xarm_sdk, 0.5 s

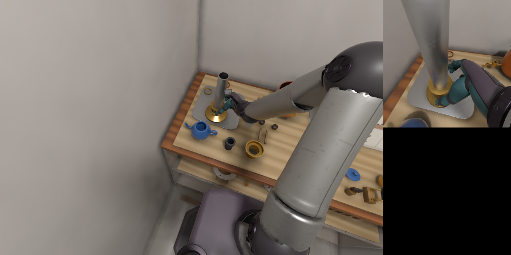R 545 227 96, 5 57 -82, 99 -10 -1, 86, tips 15 -3 124, 24 97 125, 6 97 125, -10 40 66, -21 39 59. Base. Camera 6 178 765, 48 18 -86, 35 -94 0
arm.set_servo_cartesian([545.1, 226.7, 96.4, -179.4, -35.0, 83.8])
arm.set_gripper_position(759)
arm.move_thumb(15.5, -3.4, 124.4)
arm.move_index(23.7, 97.2, 125.3)
arm.move_middle(6.4, 97.4, 125.3)
arm.move_ring(-10.0, 40.4, 65.9)
arm.move_little(-21.0, 38.7, 59.4)
base.move(0.0, 0.0, 0.0)

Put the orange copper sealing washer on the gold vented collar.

arm.set_servo_cartesian([544.7, 211.5, 117.6, -179.3, -35.0, 83.8])
arm.move_thumb(15.4, -3.4, 124.4)
arm.move_index(23.7, 97.6, 125.3)
arm.move_middle(6.4, 97.3, 125.3)
arm.move_ring(-10.1, 40.2, 65.5)
arm.move_little(-20.7, 38.7, 59.5)
base.move(0.0, -0.2, 0.0)
